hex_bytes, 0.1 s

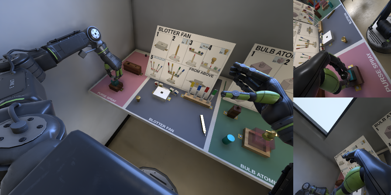R 231 229 241, -82 4 56, 56 -7 82, 96, tips 15 -12 123, 21 106 124, 4 106 125, -13 107 122, -28 104 102. L -185 467 513, -15 99 5, -93 -16 34, 17, tips 15 -28 124, 24 -61 126, 6 -60 125, -10 -42 56, -22 -41 51. Base. Camera 557, 0 79 61, 100 0 0

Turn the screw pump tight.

80080080080080080000080080080080080080080080080080080080080080080080280980380E79CA84F9C800800800800800800800800800800800800800800800800800800
